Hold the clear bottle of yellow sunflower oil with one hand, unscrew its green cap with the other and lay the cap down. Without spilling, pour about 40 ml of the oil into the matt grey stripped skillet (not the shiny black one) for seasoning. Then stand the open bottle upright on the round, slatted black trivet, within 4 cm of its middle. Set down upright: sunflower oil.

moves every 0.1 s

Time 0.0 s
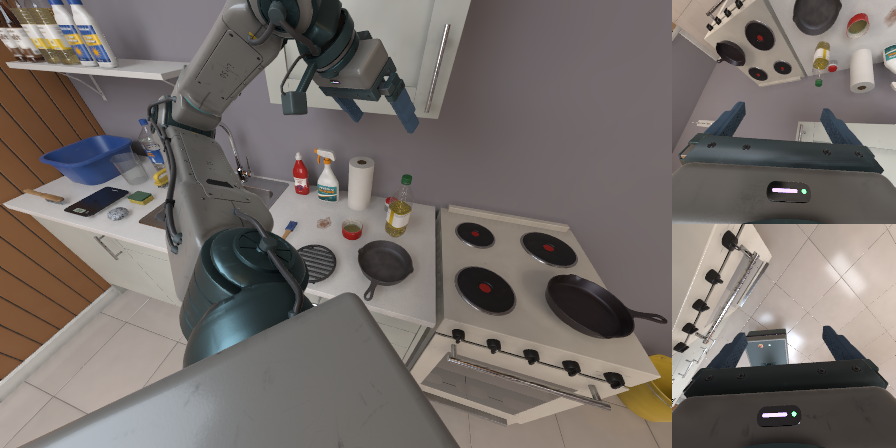C542 R678643254500600500546500411110e604621215 L522537353559573535438513577110e425546371 E562542

R499499498 L499499498
E490500
E467500
R500499499 E441500
E427500
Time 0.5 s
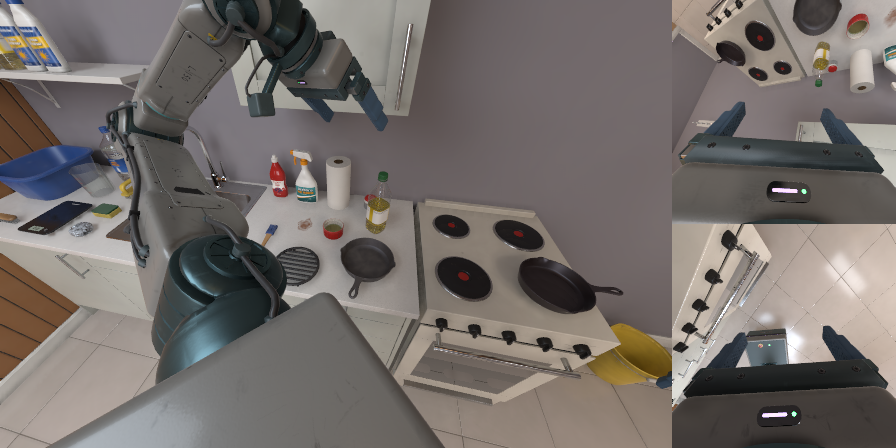C542 R673643278500600500558500419110e605621229 L505537355553573542428513568110e406546359 E554542

E437500
hold
hold
hold
hold
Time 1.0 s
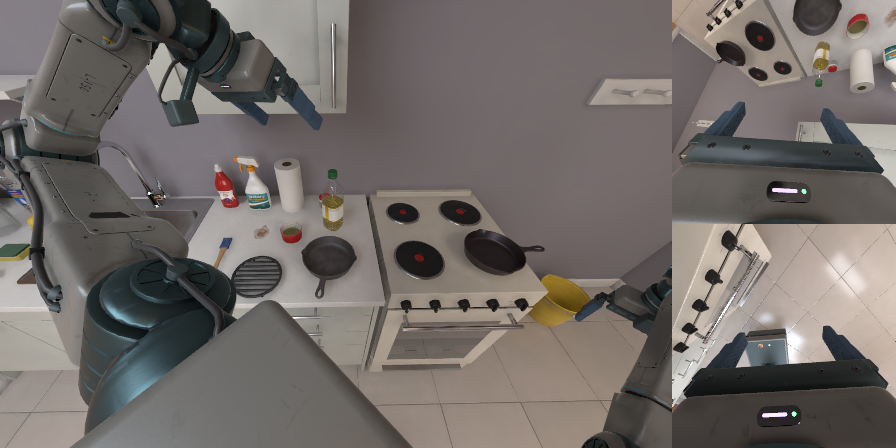C542 R662643308500600500572500430110e604621247 L483537353545573551417513554110e384546340 E544542

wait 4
L503500497499501499500
L507502496497502498500e501499501
L513505495493504497500
L519508493490506496500
L525510490486508494500
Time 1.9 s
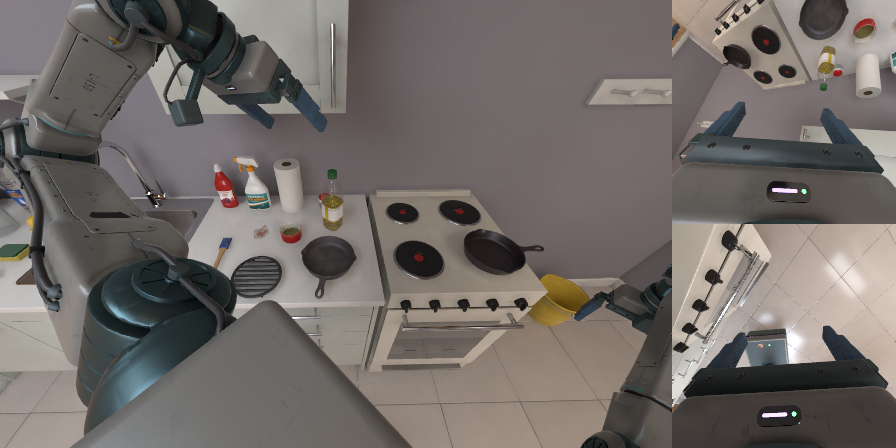C542 R662643308500600500572500430110e604621247 L485538353547574547418517555110e385546340 E544542

L531512488482509492500
L536514486477510490500
L540514484473510488500
L543513483469509485500e513513516
L545511483466508483500e513514517
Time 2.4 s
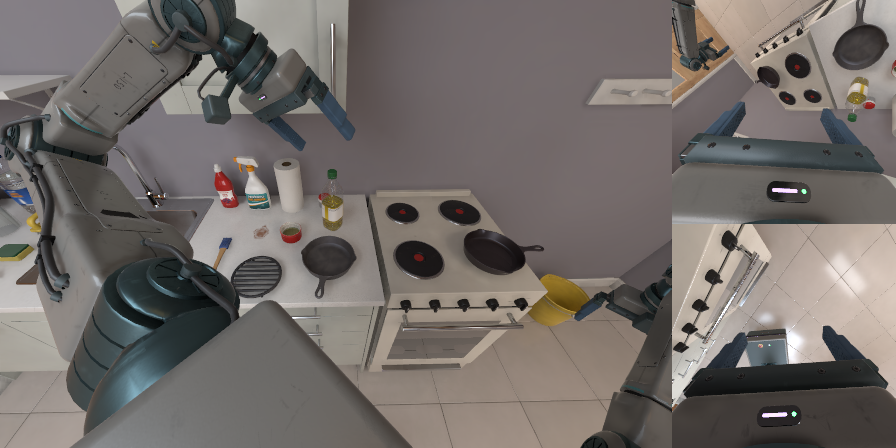C542 R662643308500600500572500430110e604621248 L499544348562577516430545556110e387547343 E544542

L546508485462506481500e514517516
L547504489459503480500e511517512
L546501496456499479500e510518512
L545499506453494478500e509519510
L543500518451489478500e508522508
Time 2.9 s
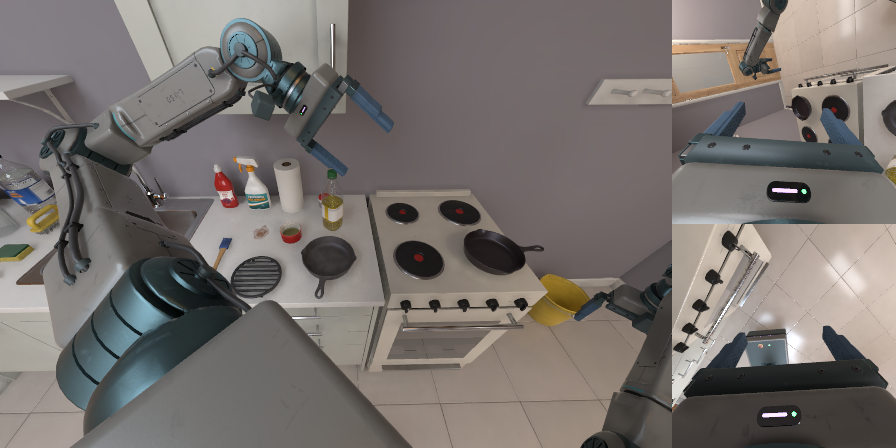C542 R662643308500600500572500430110e603621247 L517547345579556477448582523110e391553348 E544542

L539503532449484479500e507524506
L535509546448480480500e504526504
L529517561448475482500e502527502
L521529573449470484500e502525500
L512544583450466488500e498526498
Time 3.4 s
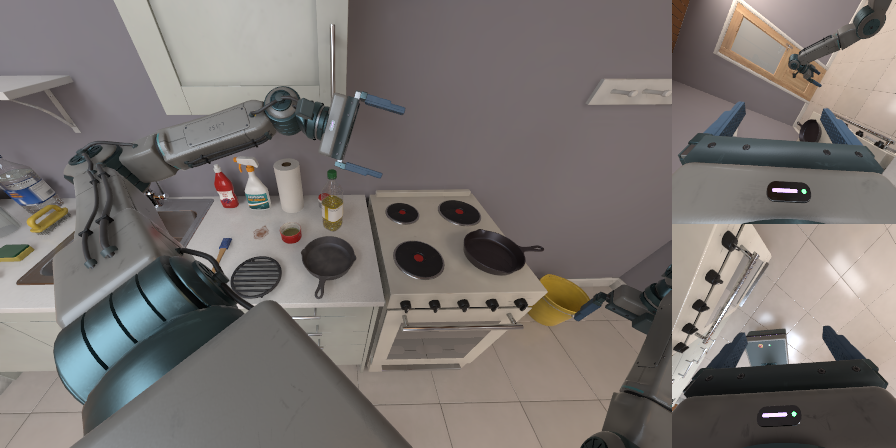C542 R662643308500600500572500430110e603621247 L530551362596515476475585454110e393562350 E544542

L501560589451463491500e497526494
L489574591453460494500e496525494
L477588589455459498500
L465599583458458501500
L454607574461459504500
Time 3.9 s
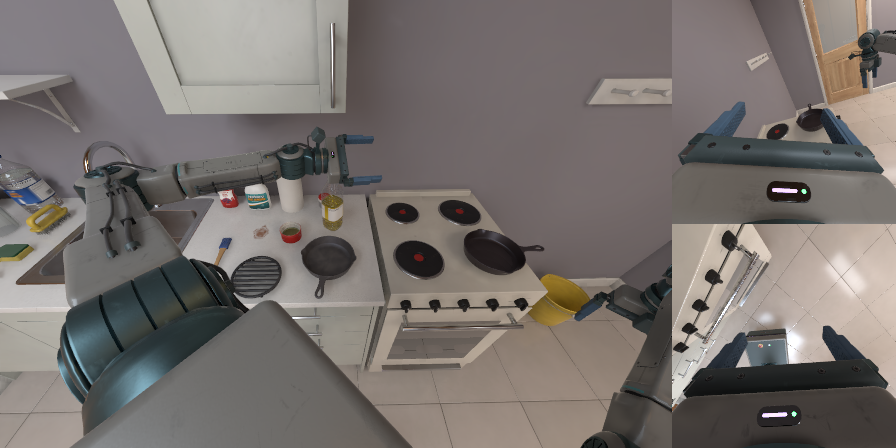C542 R662643308500600500572500430110e603621247 L529574393599504515512547412110e392571347 E544542

L444611562465460507500
L437610549468462509500
L433606537471465510500
L432598525474468511500
L433588516477471511500
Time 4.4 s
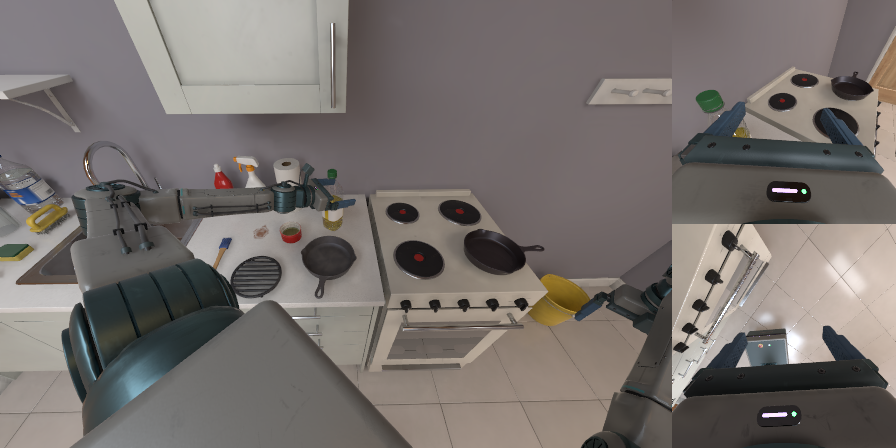C542 R662643308500600500572500430110e604621247 L507619416577530556557508418110e388578342 E544542

L438576508481475511500
L445562502484479509500
L455548498488484508500
L466534497491488506500
L478520496
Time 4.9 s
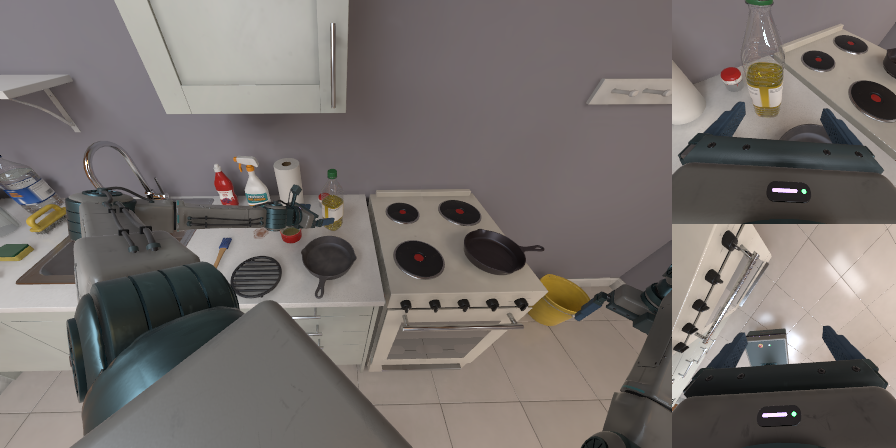C542 R662643308500600500572500430110e604621247 L487643419556550566576500435110e386578339 E544542

L488509497497496502500
hold
hold
hold
hold
hold
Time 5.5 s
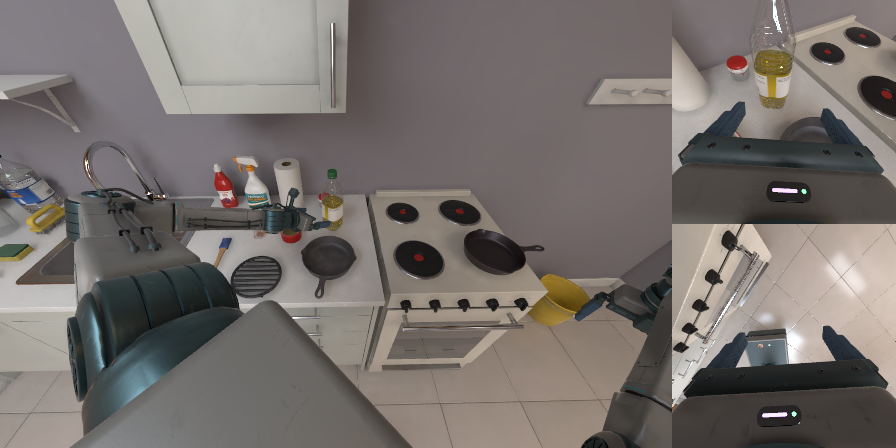C542 R662643308500600500572500430110e604621247 L484646419553553567579500438110e386579339 E544542

L499499502
L500502507
L503507516
L506512525
L511517533500500500500
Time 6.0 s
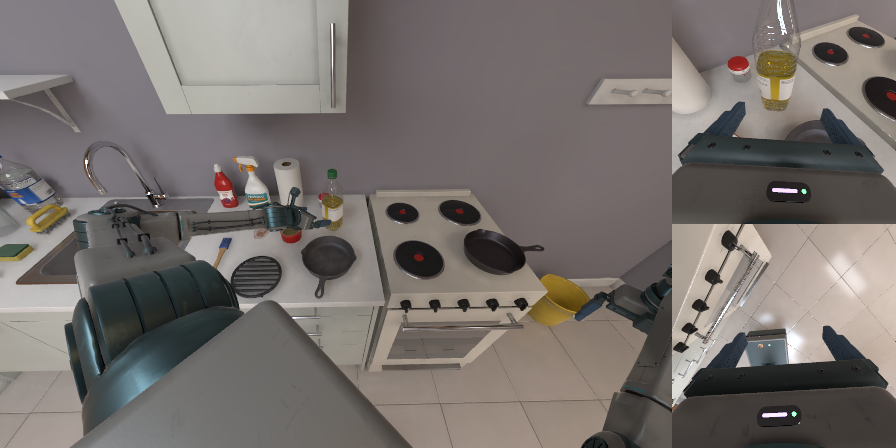C542 R662643308500600500572500430110e604621247 L485648423552553567579500438110e387590335 E544542

L515520539
L520519541
L523516541
L526512538
L527508534
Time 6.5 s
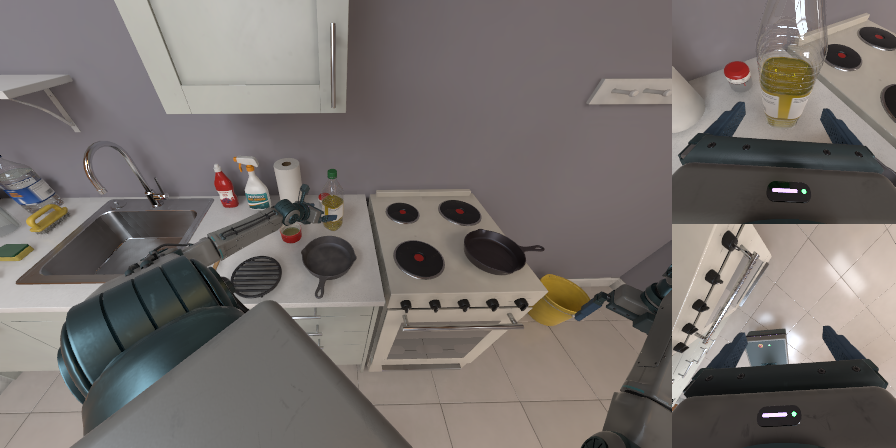C542 R662643308500600500572500430110e604621247 L491656439553553566579500438110e404617333 E544542

L525505529
R499498498 L522502525
L516501519
L512500513
L507499507
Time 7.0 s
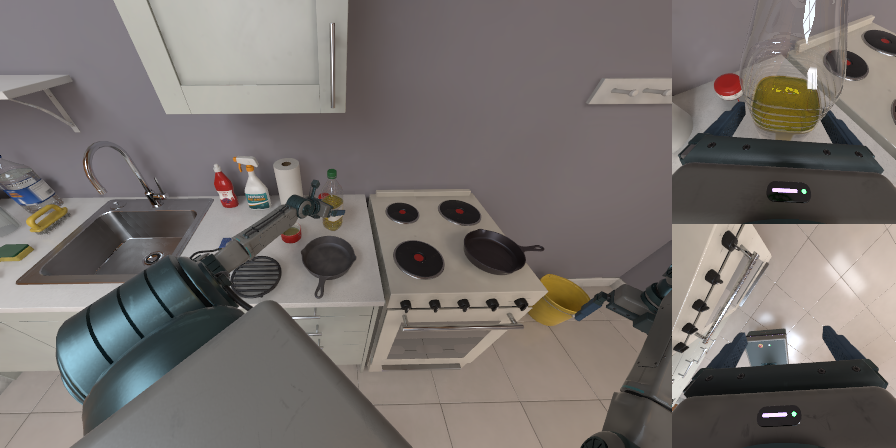C542 R662643308500600500572500430110e603621247 L499658449553553566578500438110e420626336 E544542

L503498503
hold
L500498499500500500495
hold
L500498498500500500495
hold
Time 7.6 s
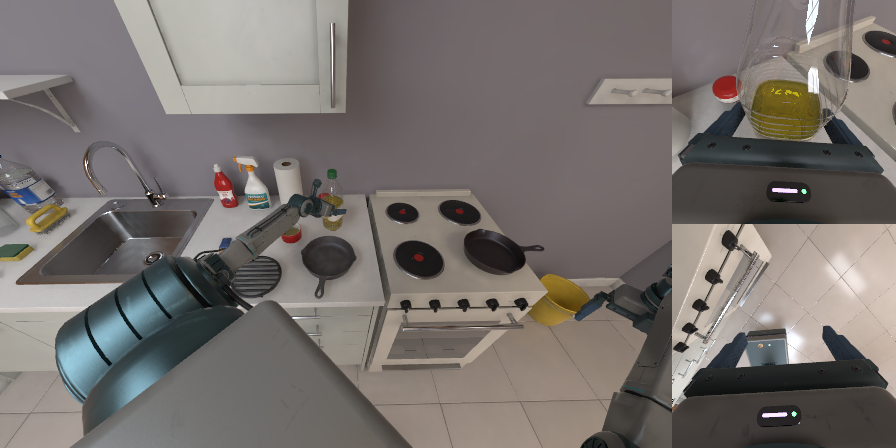C542 R662643308500600500572500430110e603621247 L500658450553553566579500438105e422626337 E544542

L500498498501500500495
hold
L500498499500500500495
L500498498500500500495
hold
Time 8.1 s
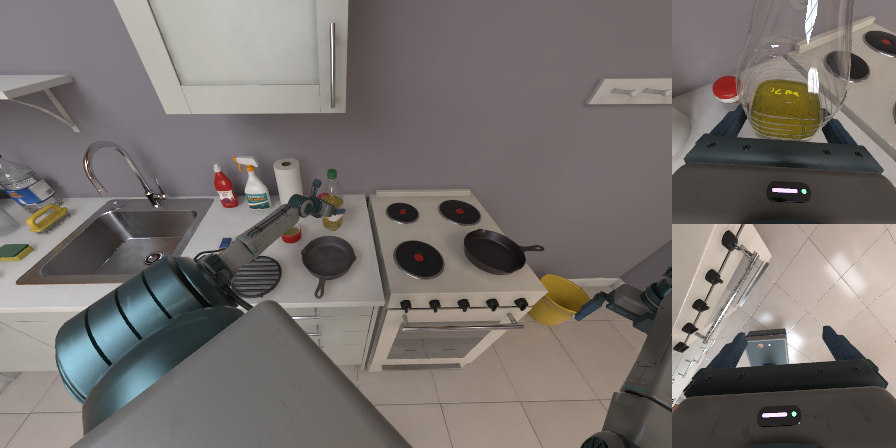C542 R662643308500600500572500430110e603621247 L500658450553553567579500438100e422626337 E544542

L500498498500500500495
hold
L500498499500500500495
hold
L500498499500500500495
hold
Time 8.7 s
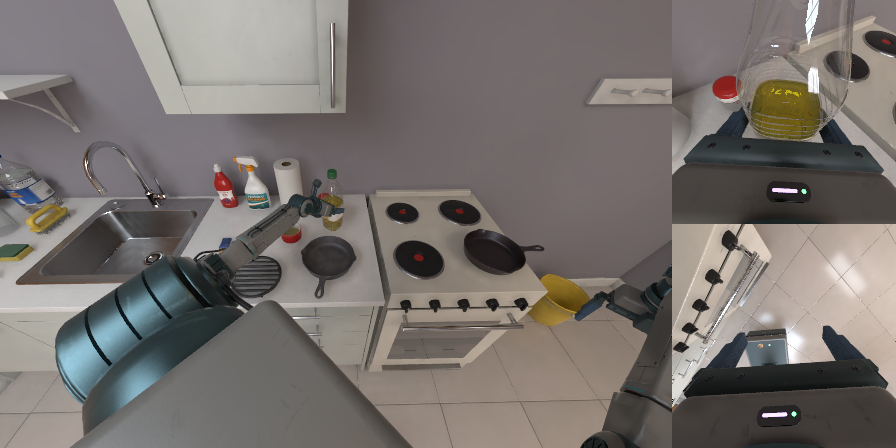C542 R662643308500600500572500430110e603621247 L500658450553553566579500438090e422626337 E544542

L500498498500500500495
hold
L500498498500500500495
hold
L500498498501500500495
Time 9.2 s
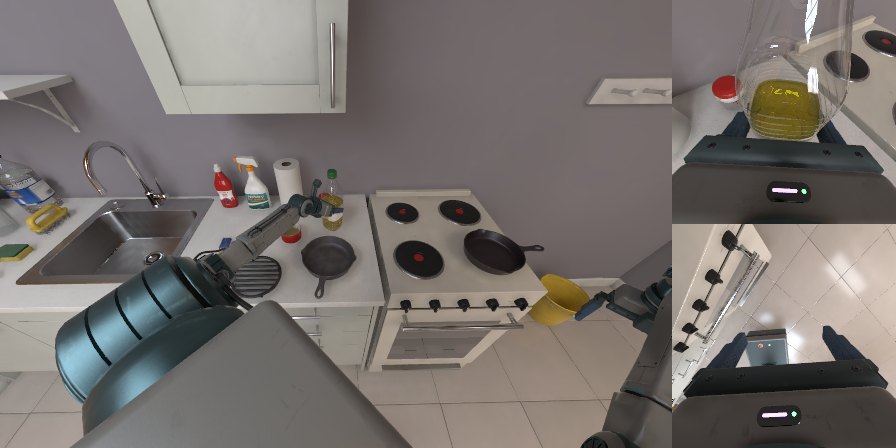C542 R662643308500600500572500430110e603621247 L500658450553553566579500438080e422626337 E544542

hold
L499498499500500500495
hold
L499498499500500500495
hold
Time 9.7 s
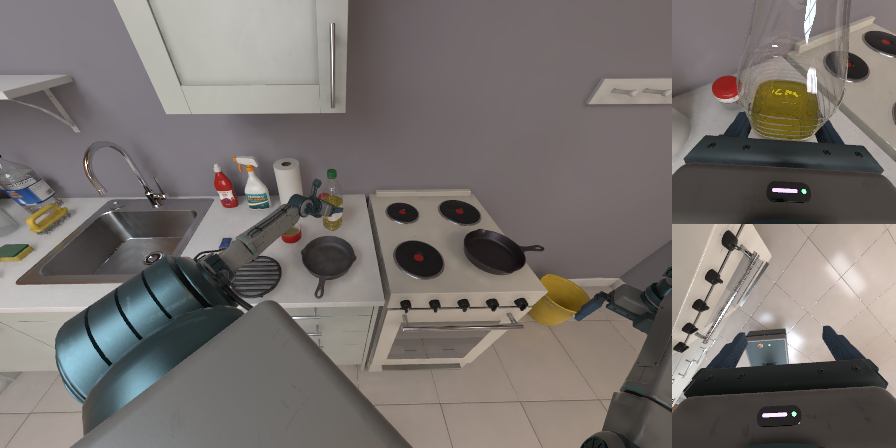C542 R662643308500600500572500430110e603621247 L500658450553553566578500438076e422626337 E544542

L500498498500500500504
hold
L500498498500500500504
hold
hold
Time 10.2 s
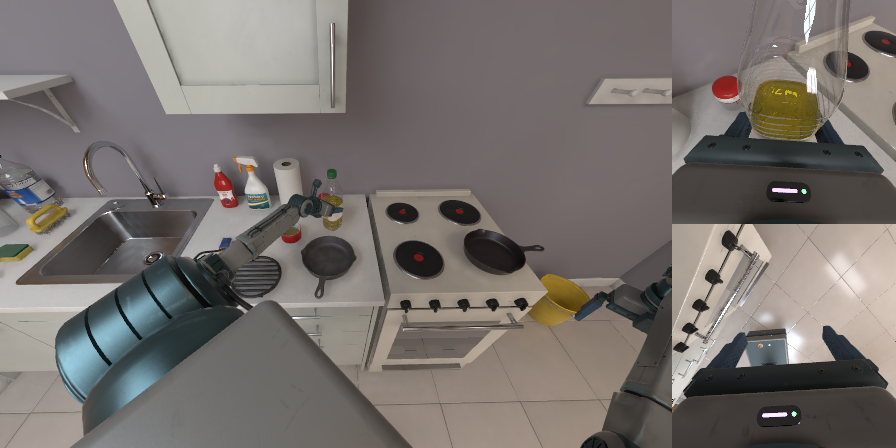C542 R662643308500600500572500430110e603621247 L500658450553553566578500438075e421626337 E544542

hold
hold
L499496497
hold
L499496497500500500500
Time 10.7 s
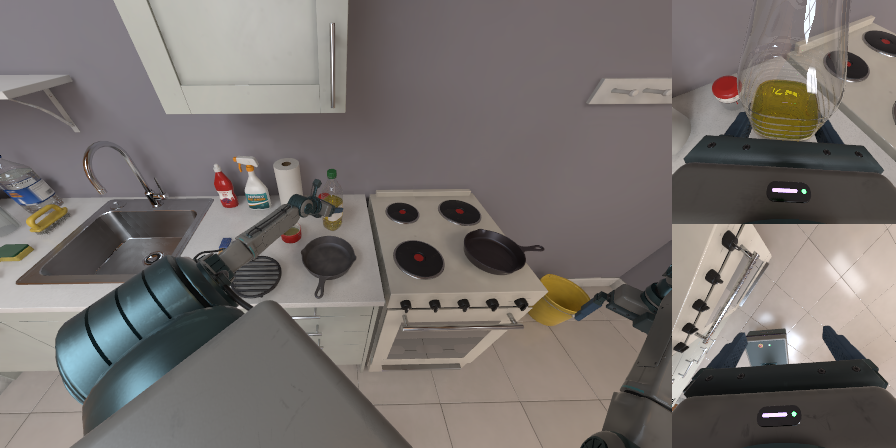C542 R662643308500600500572500430110e603621247 L500658450553553566578500438075e421626337 E544542

hold
hold
L499489498
L500481498
L500467498
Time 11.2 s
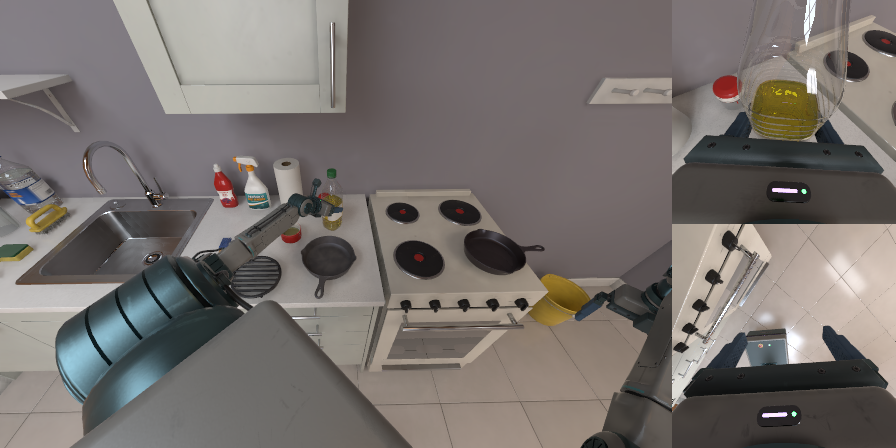C542 R662643308500600500572500430110e603621247 L500657449553554566578500438075e421625337 E544542

L500456498
L500454497
L499461496
L500473497
hold
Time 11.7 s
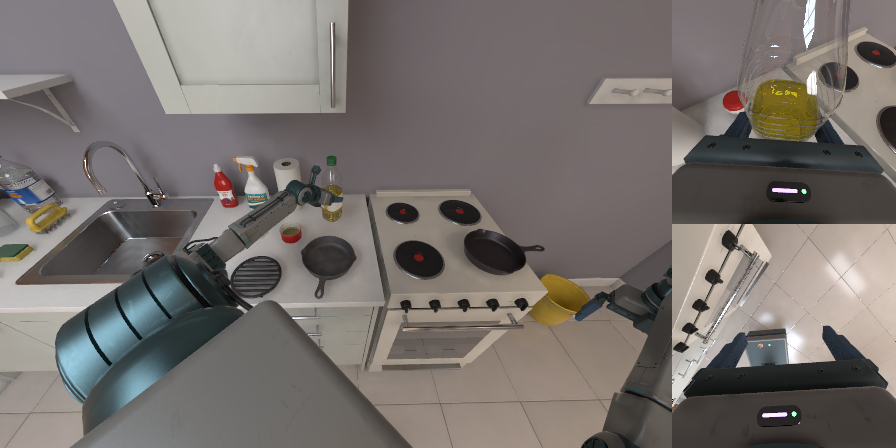C542 R662643308500600500572500430110e603621247 L500643449552554566578500438075e416620340 E544542

L500492498
hold
hold
hold
hold
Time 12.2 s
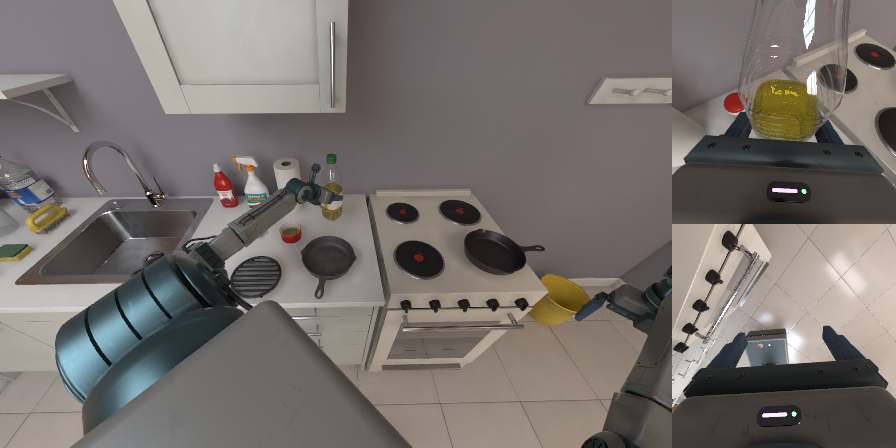C542 R662643308500600500572500430110e603621246 L500642449553553566578500438075e416619340 E544542

L500496497501500500500
R499498499501502500460 L502495496
R498498503501506501460 L507494494502501501500
R496496509502512503460 L516492489503502504500
R493493516503521505500 L527491483505503506500
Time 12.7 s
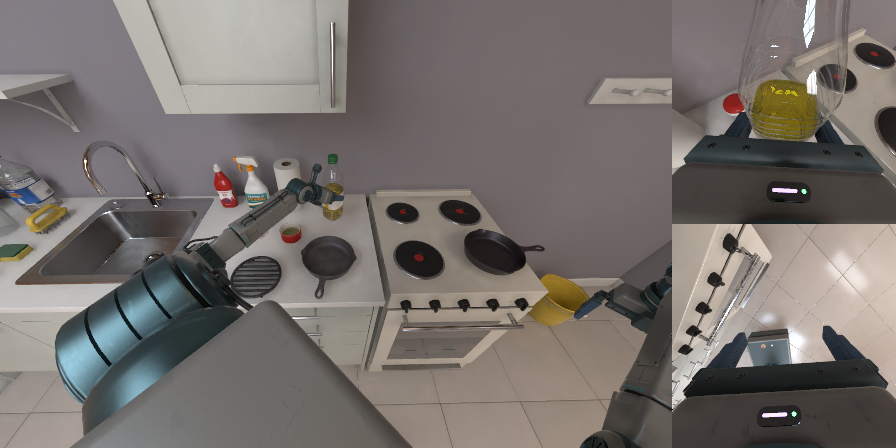C542 R661642309499600500568501427110e604621247 L501642448552553566578501437075e417620340 E544542

R490490524503530507500 L540489477507504509500
R486487530503539510466 L551486471509505512500
R483485535503545512500 L559485467510506514500
R481482537502548513500 L564483465510506514500
R479480538500550514500 L565483464510506515500
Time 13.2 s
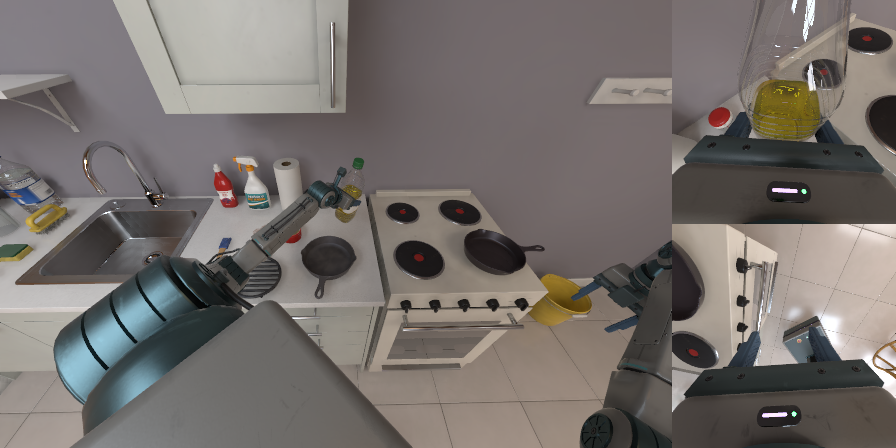C542 R657639319490599506532509406070e605614253 L517640440549554568573518434075e432631337 E544542

R477479538498550516500 L566482464510506515500
R475477538497550517500 L565482464511507515500
R473476539496549518500 L565483464511507515500
R471473541496548519500 L566483464511507515500
R468469544497546520500 L566483464510507515500
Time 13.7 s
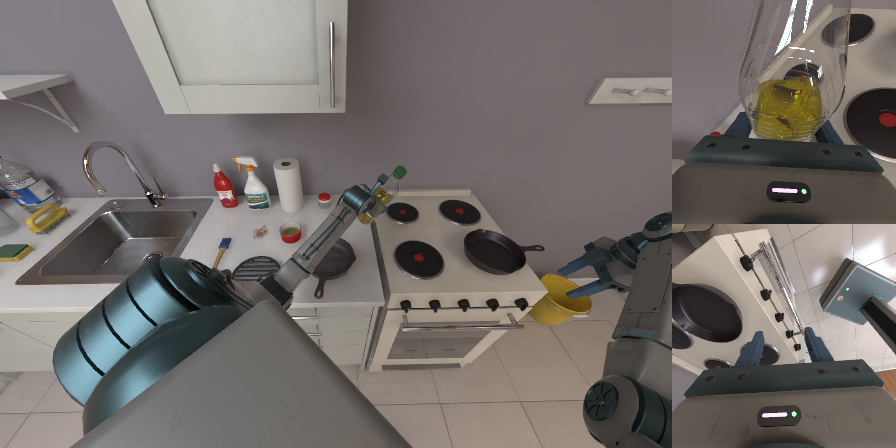C542 R647631336474595515461504408058e604603261 L544634427543555572560543432075e461642329 E544542

R465464548499545521500 L566482464510507515500
R461460552500543523500 L566482463510507515500
R458456553500542525500 L565483463511507515500
R456453553500540528500 L565483463511507515500
R454450551499538530500 L562484465510506515500
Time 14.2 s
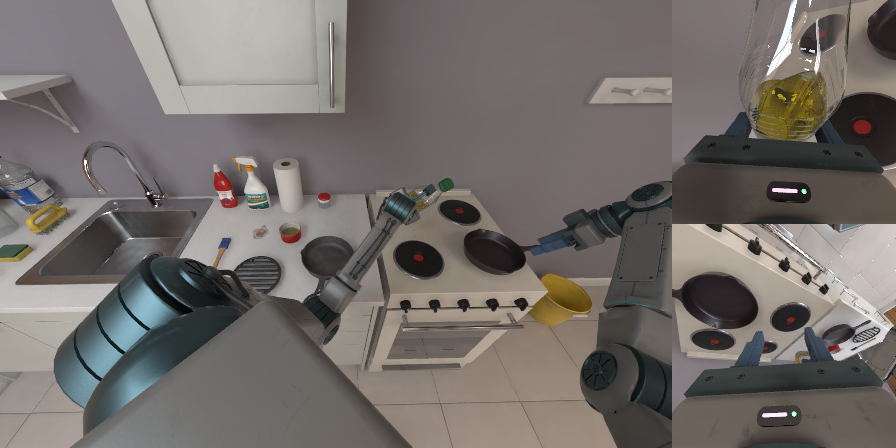C542 R633617357460586532419484443058e602594268 L569630414538553576543562434075e492645315 E544542

R454448549497537532500 L556484468509506513500
R455448544495534532500 L546486473507505511500
R459452538494530530500 L534489479506504508500
R465459530495523526500 L522492486
R474469521496517520500 L511493492503501503500
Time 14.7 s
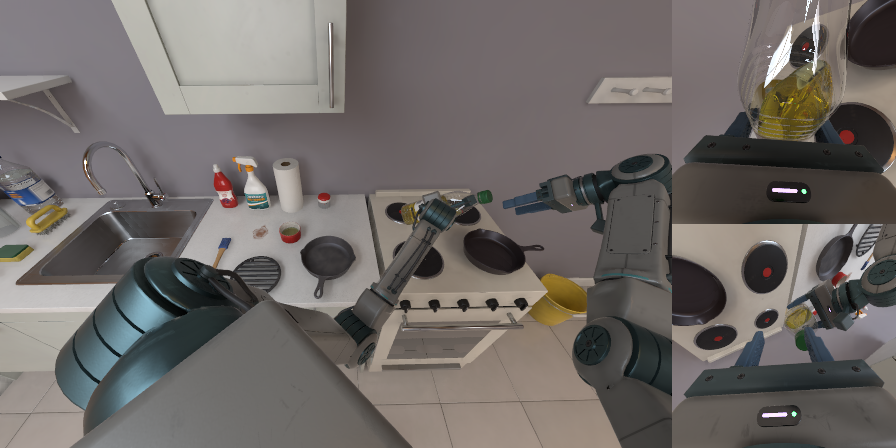C542 R617599374447569548416448482058e597586274 L586626405536551578530573438075e510641305 E544542

R482478513497511514500 L504495495
R490487505
hold
R498496498
hold
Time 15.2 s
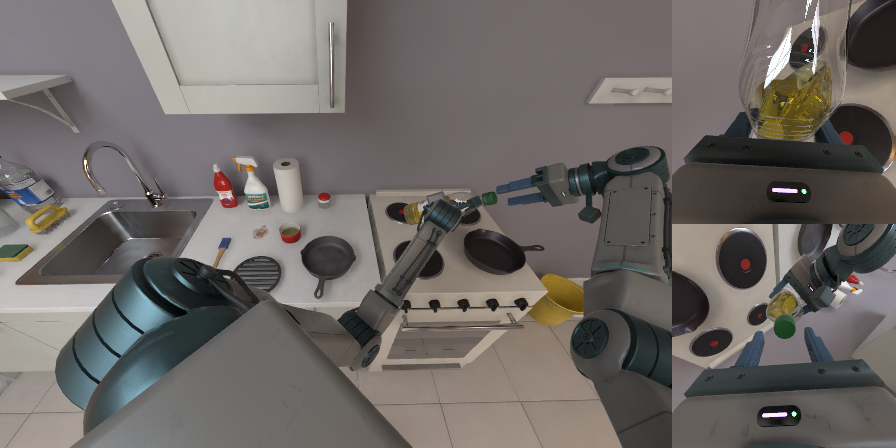C542 R613594378443564551422438491058e597584275 L587626404535551578529574439075e512640304 E544542

hold
hold
hold
hold
R498497496
